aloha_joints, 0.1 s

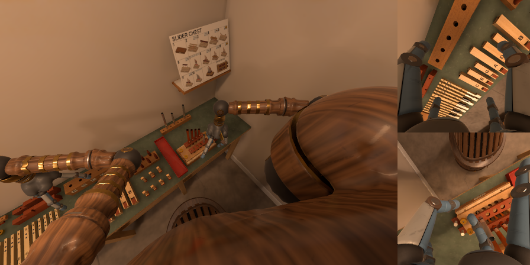R joints 76 75 -116 125 72 -80 26, 441 -315 944, -15 8 -99, 88 47 -10, 34, tips 0 -27 179, 144 0 160, 0 26 179, -146 0 158. L joints -21 50 84 107 -53 -105 12, 536 540 981, 0 0 -100, 0 -100 0, 195, tips 0 110 179, 110 0 179, 0 -110 179, -110 0 179. Torso joints 484. Base. Head -25 56. Camera 99 -32 1716, 50 -24 -83, -42 -91 0
[-0.374, 0.879, 1.467, 1.870, -0.917, -1.839, 0.204, 1.00, 0.000, 0.110, 0.179, 0.110, 0.000, 0.179, 0.000, -0.110, 0.179, -0.110, 0.000, 0.179, 1.321, 1.303, -2.025, 2.173, 1.256, -1.392, 0.445, 0.17, 0.000, -0.027, 0.179, 0.144, 0.000, 0.160, 0.000, 0.026, 0.179, -0.146, 0.000, 0.158, 0.484, 0.000, 0.000, 0.000, -0.438, 0.980]

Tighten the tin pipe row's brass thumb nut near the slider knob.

[-0.374, 0.879, 1.466, 1.868, -0.917, -1.838, 0.205, 1.00, 0.000, 0.110, 0.179, 0.110, 0.000, 0.179, 0.000, -0.110, 0.179, -0.110, 0.000, 0.179, 1.311, 1.300, -2.000, 2.021, 1.355, -1.350, 0.161, 0.17, 0.000, -0.027, 0.179, 0.147, 0.000, 0.157, 0.000, 0.027, 0.179, -0.146, 0.000, 0.158, 0.484, 0.000, 0.000, 0.000, -0.435, 0.980]
